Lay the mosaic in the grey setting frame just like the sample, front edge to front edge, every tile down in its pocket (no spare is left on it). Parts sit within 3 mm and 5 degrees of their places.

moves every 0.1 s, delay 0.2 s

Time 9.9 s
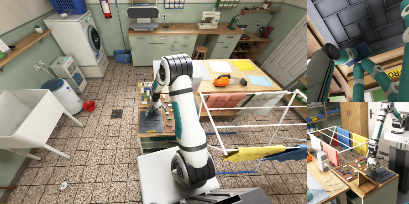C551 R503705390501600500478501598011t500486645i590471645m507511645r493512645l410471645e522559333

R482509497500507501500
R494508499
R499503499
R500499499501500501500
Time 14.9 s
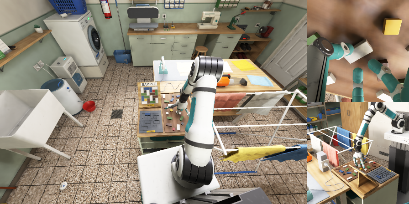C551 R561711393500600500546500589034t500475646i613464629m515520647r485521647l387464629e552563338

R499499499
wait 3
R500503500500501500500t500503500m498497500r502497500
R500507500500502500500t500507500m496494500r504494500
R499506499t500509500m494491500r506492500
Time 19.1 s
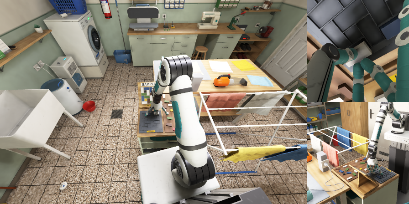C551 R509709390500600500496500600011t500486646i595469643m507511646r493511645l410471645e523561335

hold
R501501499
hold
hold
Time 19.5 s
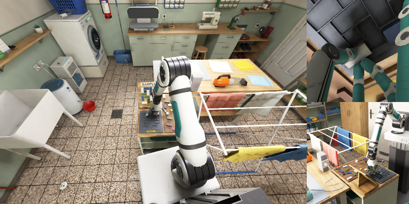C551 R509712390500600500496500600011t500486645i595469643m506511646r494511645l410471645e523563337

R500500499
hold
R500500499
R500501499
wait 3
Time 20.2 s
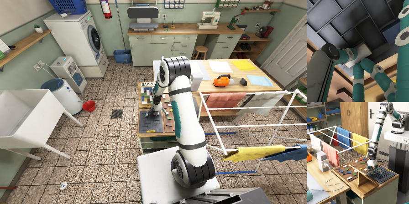C551 R508712390500600500496500600011t500486645i595469643m506511646r494511645l410471645e522563337

Ri507498495
R501500500t500506496m498495497r501496497l494498497
R501499500t500497499i513496491m504503499r496503499l485495491
R501497500t500490501i517494486m508508501r492508501l483495489
R502490500t500489502m508510502r492509502l485495490
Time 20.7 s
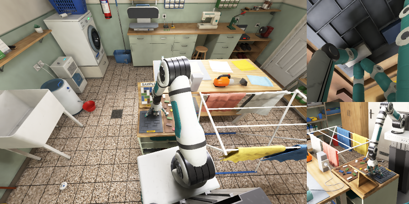C551 R508712390500600500496500600011t500486646i596469643m506511645r493511645l409470645e522563337

R507484503t500492502m506507502r495507502l489497491
R521483512500501500500m502503501r498503501l493498494
R536487521500503500500t500500499i502499498
R546492529500504500500t500501500i502499498
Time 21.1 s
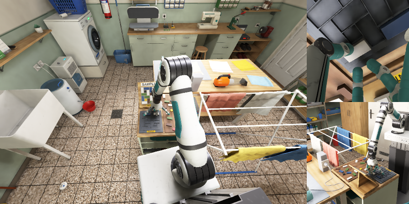C551 R509708391500600500496500600033t500475647i608465633m514520647r486519646l391465632e524561335

R550496531500504500500
R551499531500504500500i504499496
R548502529500504500500
R541506525501503500500
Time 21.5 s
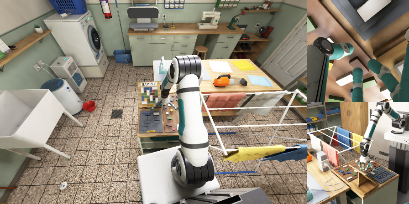C551 R527705402500600500502500600034t500475647i608465633m515520647r485520647l387464629e533563338

R532509519501502499500i502499498
R519511511
R508511504
R501507500i504499496
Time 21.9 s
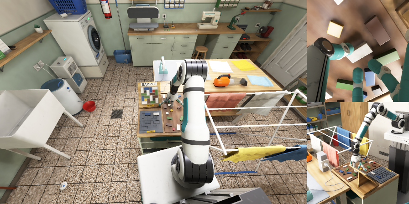C551 R545708413499600500506500600033t500475647i609465633m514520647r485520647l387464629e542570344

hold
hold
hold
hold
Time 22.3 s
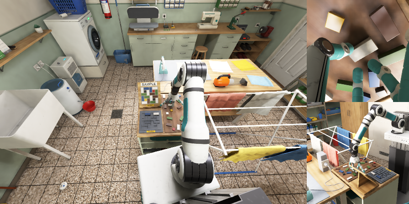C551 R547711415500600500506500600033t500475647i608465633m514520647r485520647l387464629e544573345

hold
R500503500t500504500i505499496m498496500r502497500
R500507500t500508500m496494500r504495500
R501505500t500508500m494491500r506492500
Rt500506500m496495500r503496500
Rt500501499i502499498m499499499r503495499
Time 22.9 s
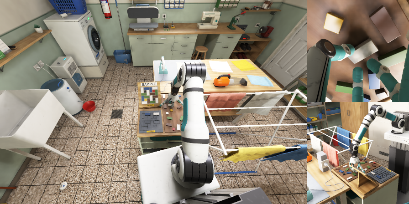C551 R547713415500600500506500600027t500479647i610465632m513518647r487518647l387464629e543574346

Rt500505497m497496497r502498498
Rt500507496i499500501m496494496r503496497l503501503
Ri497501502l505501505
R500500499t500504498i496501504m497495498r502496498l506502505
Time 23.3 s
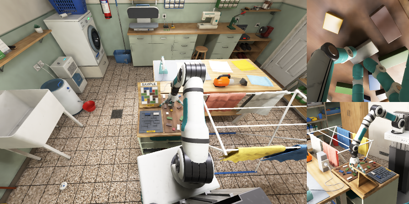C551 R547713415500600500506500600017t500484646i612464630m510514647r491513647l387464629e544574346

Rt500505498i496501504r502496498l505502504
R500498499t500506497i494502505m497494497r502495498l504501503
R500496499t500507496i496501503r503495497l506502505
R499489499500501500500t500508496i498501502m496493496r503494497l506502504
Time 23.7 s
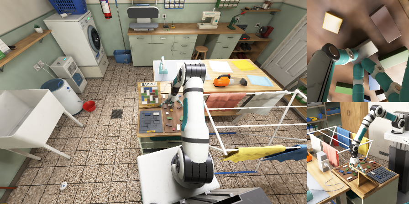C551 R547713415500600500506500600012t500486645i609465633m507512646r492512645l394466635e543575346

R496482497500503500500
R481481487500509500500t500510495i501500499m495492495r504493496l503501502
R465485476500517500500t500511494i499500500m495491495l505502503
R455490468500526500500t500512493i499500501m495491494r505492495l506502504
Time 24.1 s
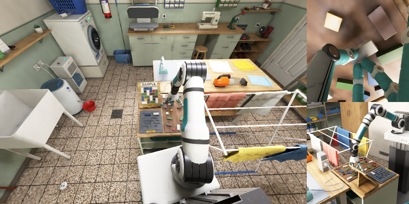C551 R546709415500600500508500600011t500486646i603467638m507512646r493512645l400468639e543572344

R451495464500534500500
R451498463500538501500i501499499l505501502
R452499463500540501500
R453499466499540501500
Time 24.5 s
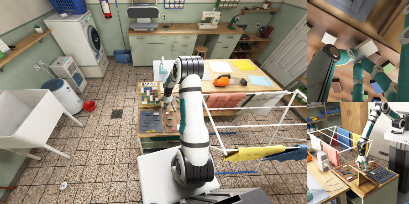C551 R528704403501600500544499590011t500486646i599468640m506512646r493512645l405469643e534563338

R452499469499539501500i502500499l502501501
R449500475500537500500
R446500480500535500500
R450501487500528501500
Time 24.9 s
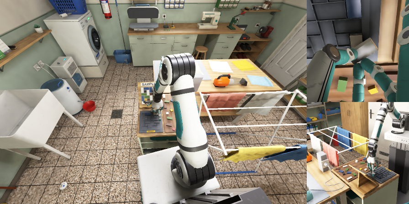C551 R507704388500600500587500550011t500486646i597468642m506512646r493512645l409470644e522558332

R458503493500521501500
R472506498500513501500
R485508500500506501500
R495506500
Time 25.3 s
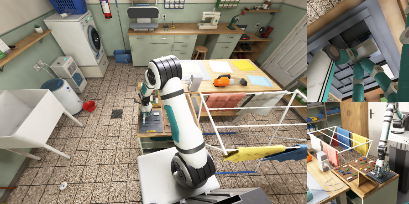C551 R485705382501600500600499509011t500486646i600468640m506512646r493512645l410471645e511559329

R500502499
hold
R501499499
hold
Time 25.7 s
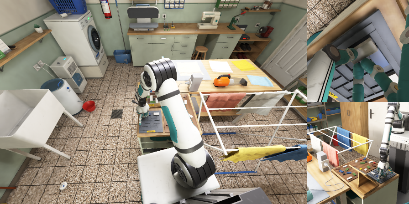C551 R481708382500600500600500504011t500486646i600468640m506512646r493512645l410471645e508562330

R501502499
R501505499
R500507500500501500500
R500507500
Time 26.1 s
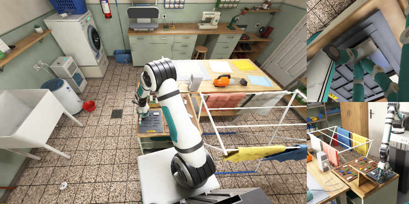C551 R481709382500600500600500504011t500486646i600468640m506512646r493512645l410471645e508562330

R501505499
hold
hold
Rl501500500
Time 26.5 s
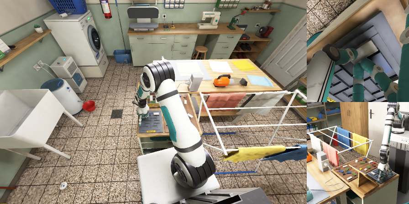C551 R481712382500600500600500503011t500486646i600468640m506512646r493512645l410471645e507564332

R501500500t500509494i502499498m497493495r503494496l497499499
R501499499t500500498i504498497m502500499r498501499l487496493
R501497497t500491500i511496491m507507500r494507501l483494490
R501495493t500489501m508509501r493508502l482494487
R502494488t500490502i507498494m507508502r494507502l490497492
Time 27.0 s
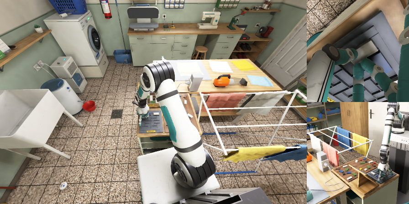C551 R481712382500600500600500503012t500486645i599468640m507512645r493512645l406470643e507564332

R502493486t500496501i504499496m503504501l495498495
R503492488i504499496l496499496
R508490491500501500500i504499496l496499496
R517487495500503500500i502499498
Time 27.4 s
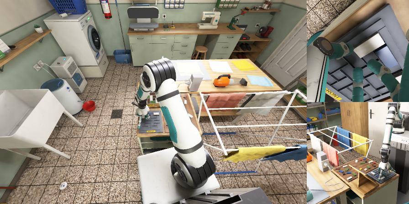C551 R481710378500600500600500503033t500475647i608465633m514520646r486520647l392465633e508561329

R536489495500507500500i502499498
R553492492500512500500
R563495490500516500500i504499496
R566498490499519500500
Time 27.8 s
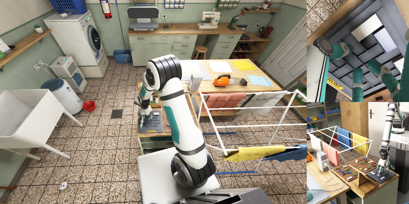C551 R489706375500600500600500498034t500475647i608465633m514520646r485520647l392465633e513556327

R567500490499522500500
R568499490500523499500i502499498
R568499489500523499500
R568499489500523499500
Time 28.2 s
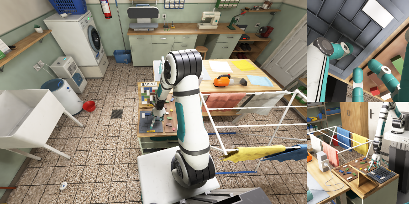C551 R516705371499600500595501470034t500475647i608465633m514520646r485520647l392465634e527551326

R568501490500521499500
R565502490500519499500i504499496
R557505492500514499500
R545508494500510499500
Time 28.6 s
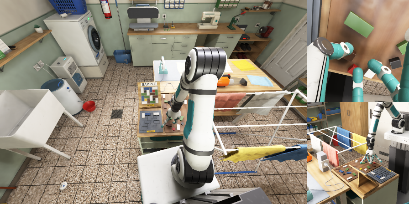C551 R545705367499600500580501440034t500475647i608465634m514520646r485520647l392465634e543549325

R528512496500506499500
R513514497
R504509499
hold
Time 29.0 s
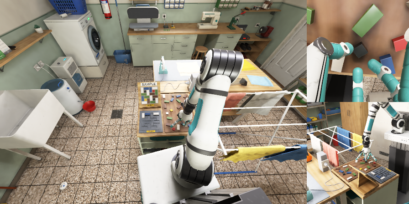C551 R563708364499600500569501428034t500475647i608465634m514520646r485520647l392465634e555552326

hold
hold
hold
R499504499500502500500t500502500i505498495m499499500r501498500l495498496
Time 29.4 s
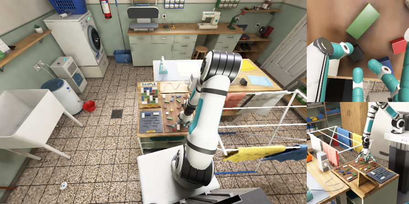C551 R566711364500600500569500428034t500475647i608465634m514520646r485520647l392465634e556553328

R499507498500503500500t500505500m497496500r503496500
R499505498t500508500m495493500r505493500
Rt500508500i504499496m494491500r505494500
Rm497496500r504495500
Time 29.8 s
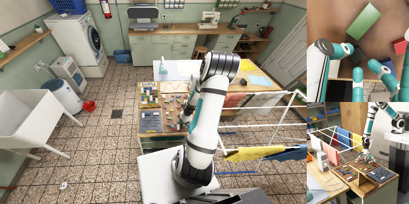C551 R565713364500600500567500426030t500477647i609464633m514519646r486519647l389464631e556555329

Rt500501499m499498499r501499499
Rt500506497i503499497m498496497r503495497l501500501
Rt500506496i501500499l505502504
Rm497496498r503496498l506502505
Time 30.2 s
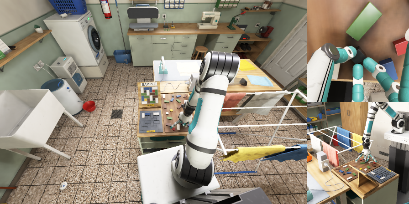C551 R565713364500600500567500426018t500483647i609465633m510514647r490514648l387463629e556555329

Rt500504498i499500500r502496498l506502505
R501498500t500505498i499500500m497496498r503496498l505502504
R501495500m497495497r503495497l505502504
R500489499t500507497i500501500r504495497l506502504
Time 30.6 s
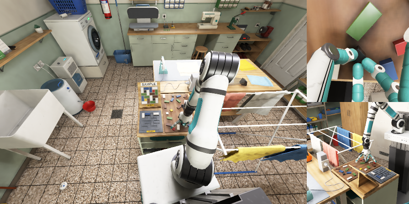C551 R565713364500600500567500426012t500486645i606465635m508512646r492512646l393465634e556555329

R496483499500497500500t500507496i500501500m497494496r504494496l506502504
R479482503500487500500i499500500l507502504
R462485508500475500500l507502504
R452491511500465500500t500508495i501499499l507502504
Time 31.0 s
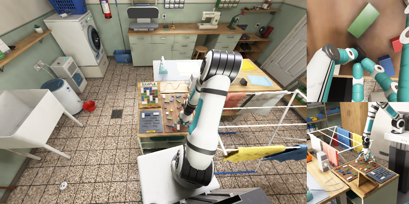C551 R564709364500600500568500427011t500486646i601468639m507512645r492511646l399468639e555552326

R449496512500459500500t500510494m496493496r505493495
R452498511500456501500t500511493i503499498m496492495r506492494l505502503
R456499509500455501500t500512493
R458499509500455501500
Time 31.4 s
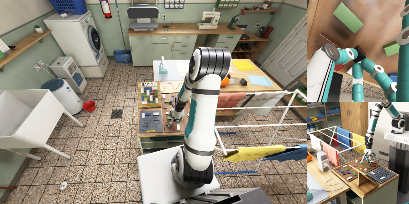C551 R546705369501600500595499467011t500486646i597468642m507511645r492511645l407470643e543550326

R459500509500455501500
R459500509500455501500
R459499509500455501500
R458499510500455501500
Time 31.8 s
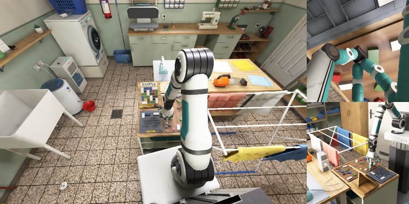C551 R527704373501600500594500534011t500486645i598468641m507511645r492511645l410471645e532551327

R457499510500456501500
R454500511500457501500
R453500511500459500500
R457501510500466500500
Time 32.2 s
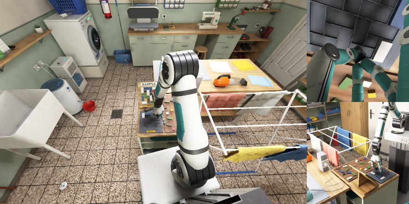C551 R508704378500600500551500586011t500486646i598468641m507511645r492511645l410471645e523554328

R465503507500475501500
R478507504500486501500
R490509502500494501500t500510495m497493496r505493496l501500500
R498506501500498501500t500508496i501500499m498495497r504495497
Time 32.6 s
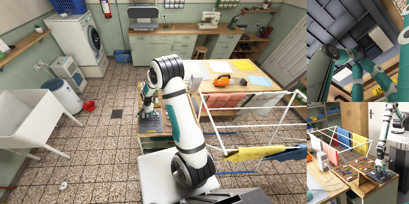C551 R489706382501600500502500600011t500486646i598468641m507511645r492511645l411471645e513559329

hold
hold
hold
hold
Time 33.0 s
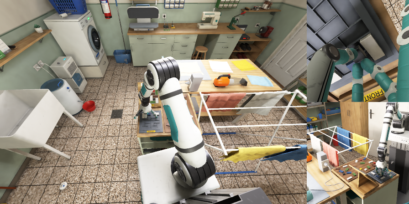C551 R486708383500600499496501600011t500486646i596469643m507511645r492511646l412471645e511561331

R501500499
R502501499501501500500
R502503499
R501504499
R501506499
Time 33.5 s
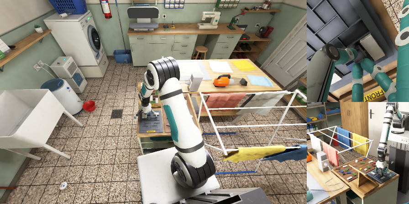C551 R486709383500600500497500600011t500486646i595469643m507511645r492511646l412471645e511561331

R501507499
R501504499
hold
Rt500509495m497494497r505494496
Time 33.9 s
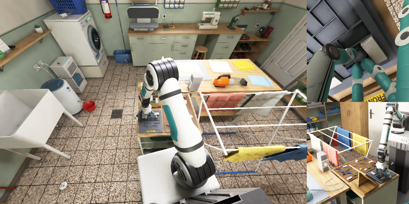C551 R486712383500600500497500600011t500486646i595469643m507511645r492511646l412471645e510563332

Rt500508495m498495497r504495496
Ri507498495l499500500
R501500500t500503497m500498498r502499498l493498497
Rt500495499i513496491m505504500r497505500l484495491
